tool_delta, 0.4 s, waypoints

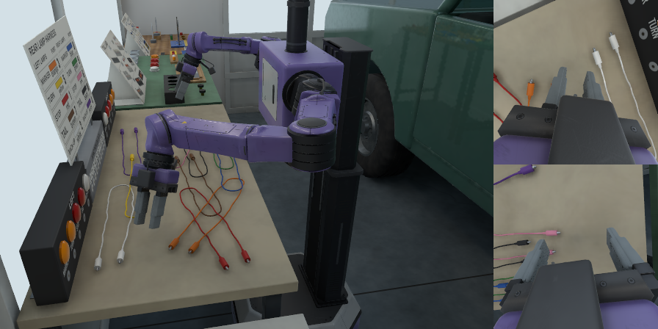R -270 506 1601, -42 91 -8, -18 0 98, 94. L -224 540 764, -18 88 -44, -92 1 40, 30. Base. Camera 626, 0 46 89, 100 0 0

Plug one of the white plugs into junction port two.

R500500500 L519546535530503446500 B500500500
